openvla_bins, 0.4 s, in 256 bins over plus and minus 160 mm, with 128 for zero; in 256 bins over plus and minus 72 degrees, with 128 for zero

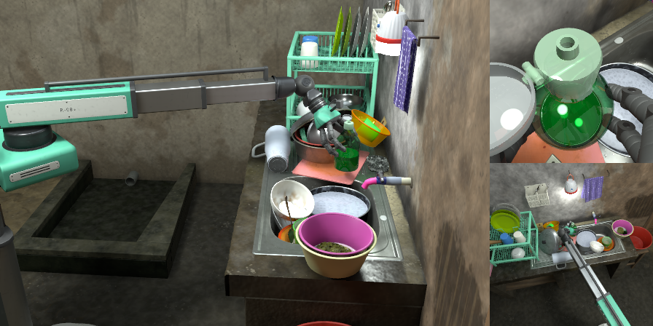R 332 -54 1828, 55 82 -12, -66 34 -67, 68, tips 18 -43 146, 18 41 146, -18 41 146, -18 -42 146. Camera 883, -1 -90 -44

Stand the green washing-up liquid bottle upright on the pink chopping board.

129 147 137 128 128 128 108 128 128 128 128 128 128 128 128 128 128 128 128
